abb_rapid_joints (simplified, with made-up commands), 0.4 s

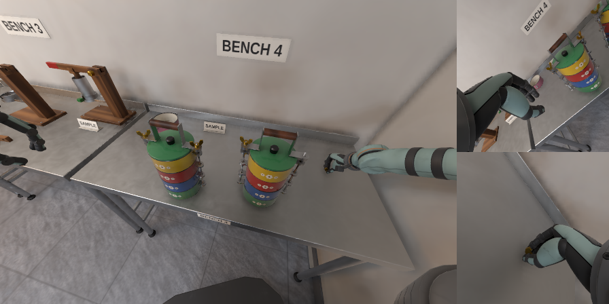R joints 86 101 -117 100 59 -21 71, 461 -532 22, 0 0 -100, 97 -25 0, 5, tips 13 31 105, 17 47 104, 3 49 105. L joints 54 122 -26 130 127 -49 29, 415 285 320, 16 -8 -98, -89 42 -18, 18, tips 13 -24 104, 18 -54 105, 4 -54 105. Torso joints 219. Base. Camera 158 -19 524, 68 -17 -71, -21 -98 3
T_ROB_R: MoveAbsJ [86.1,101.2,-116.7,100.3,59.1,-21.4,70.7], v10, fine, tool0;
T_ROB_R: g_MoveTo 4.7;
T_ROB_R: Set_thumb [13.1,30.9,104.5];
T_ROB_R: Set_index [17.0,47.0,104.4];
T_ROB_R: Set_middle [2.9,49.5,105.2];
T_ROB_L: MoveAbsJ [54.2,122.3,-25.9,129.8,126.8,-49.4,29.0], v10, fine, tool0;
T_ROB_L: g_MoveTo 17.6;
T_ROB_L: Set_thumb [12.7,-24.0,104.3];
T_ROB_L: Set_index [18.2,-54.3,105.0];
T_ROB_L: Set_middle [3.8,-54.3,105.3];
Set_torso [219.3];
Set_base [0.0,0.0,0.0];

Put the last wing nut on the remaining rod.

T_ROB_R: MoveAbsJ [93.6,108.7,-113.9,108.7,72.5,-31.8,60.2], v200, fine, tool0;
T_ROB_R: g_MoveTo 0.0;
T_ROB_R: Set_thumb [13.0,41.0,101.3];
T_ROB_R: Set_index [16.8,41.9,102.5];
T_ROB_R: Set_middle [3.4,44.4,103.1];
T_ROB_L: MoveAbsJ [54.3,122.3,-25.9,129.8,126.8,-49.4,29.0], v10, fine, tool0;
T_ROB_L: g_MoveTo 18.1;
T_ROB_L: Set_thumb [12.7,-24.1,104.3];
Set_base [-0.1,0.1,0.0];
